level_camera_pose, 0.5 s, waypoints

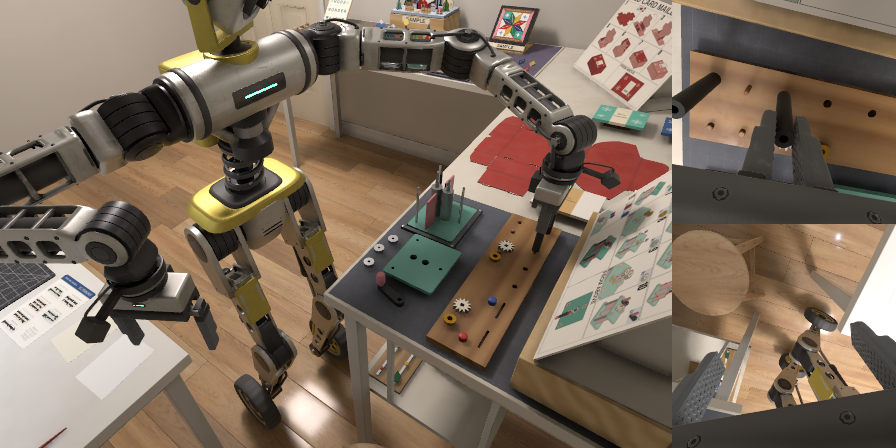R -284 519 371, 0 100 0, -99 0 12, 110. L 388 612 677, 0 100 0, -62 0 -79, 15. Base. Camera 715, -5 65 76, 100 8 0
R429630343500600500401500512110 L597653419500600500438500421015 B500500500

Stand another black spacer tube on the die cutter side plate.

L584639426500600500438500421000
